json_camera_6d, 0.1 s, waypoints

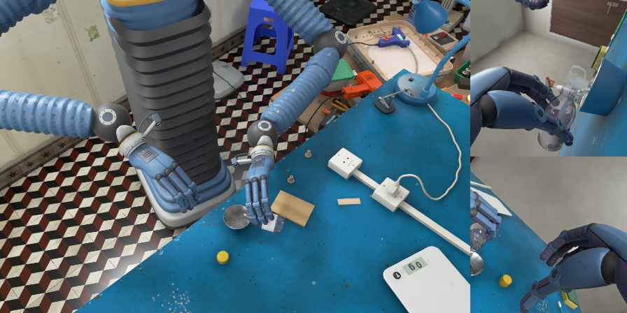R -121 97 903, 39 80 46, 62 13 -77, 61, tips 15 4 144, 23 79 142, 6 79 142, -10 80 137. L 74 153 983, 22 97 -6, 34 -2 94, 40, tips 15 -17 145, 24 -73 143, 6 -71 143, -10 -65 137. Camera 916, 0 -62 -79
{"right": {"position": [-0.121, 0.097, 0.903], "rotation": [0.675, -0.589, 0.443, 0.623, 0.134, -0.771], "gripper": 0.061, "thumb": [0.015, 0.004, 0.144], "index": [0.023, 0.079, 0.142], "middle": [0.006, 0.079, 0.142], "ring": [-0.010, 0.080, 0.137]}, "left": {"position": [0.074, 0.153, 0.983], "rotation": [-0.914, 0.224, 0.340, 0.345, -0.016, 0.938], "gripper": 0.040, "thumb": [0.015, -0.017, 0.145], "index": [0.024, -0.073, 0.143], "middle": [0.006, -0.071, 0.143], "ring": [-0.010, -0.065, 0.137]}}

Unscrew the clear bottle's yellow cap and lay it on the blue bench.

{"right": {"position": [-0.121, 0.097, 0.903], "rotation": [0.677, -0.588, 0.443, 0.624, 0.140, -0.769], "gripper": 0.061, "thumb": [0.015, 0.003, 0.143], "index": [0.023, 0.078, 0.142], "middle": [0.006, 0.079, 0.142], "ring": [-0.010, 0.079, 0.137]}, "left": {"position": [0.075, 0.153, 0.983], "rotation": [-0.922, 0.210, 0.325, 0.329, -0.017, 0.944], "gripper": 0.026, "thumb": [0.017, -0.044, 0.145], "index": [0.022, -0.054, 0.137], "middle": [0.006, -0.060, 0.140], "ring": [-0.010, -0.063, 0.137]}}
